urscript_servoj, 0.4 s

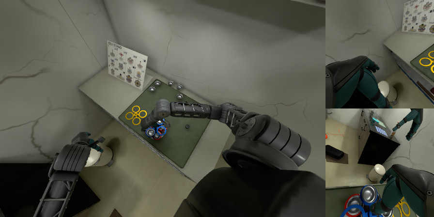R joints 4 41 -28 123 48 -69 -17, 393 -150 992, -4 -6 -100, 54 84 -7, 42, tips 15 7 124, 15 86 126, 7 43 74, -10 40 66. L joints 49 37 -61 115 28 -87 63, 527 102 1107, 0 0 -100, -100 0 0, 96, tips 15 12 123, 21 -106 124, 4 -106 125, -13 -107 122. Torso joints 529. Base. Camera 201 -48 1673, 29 -35 -89, -76 -65 0
servoj([0.0611, 0.7232, -0.4852, 2.1391, 0.8380, -1.2058, -0.2912]) # right
rq_move(143) # right
set_thumb([0.015, 0.007, 0.124]) # right
set_index([0.015, 0.086, 0.126]) # right
set_middle([0.007, 0.043, 0.074]) # right
set_ring([-0.010, 0.040, 0.066]) # right
servoj([0.8533, 0.6425, -1.0643, 2.0051, 0.4834, -1.5269, 1.0929]) # left
rq_move(0) # left
set_thumb([0.015, 0.012, 0.123]) # left
set_index([0.021, -0.106, 0.124]) # left
set_middle([0.004, -0.106, 0.125]) # left
set_ring([-0.013, -0.107, 0.122]) # left
set_torso([0.529])
set_base([0.000, 0.000, 0.0000])

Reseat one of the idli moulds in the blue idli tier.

servoj([0.0680, 0.6965, -0.5321, 2.0843, 0.8268, -1.1693, -0.3479]) # right
set_middle([0.007, 0.044, 0.073]) # right
set_ring([-0.010, 0.040, 0.065]) # right
set_base([0.000, 0.000, 0.0001])
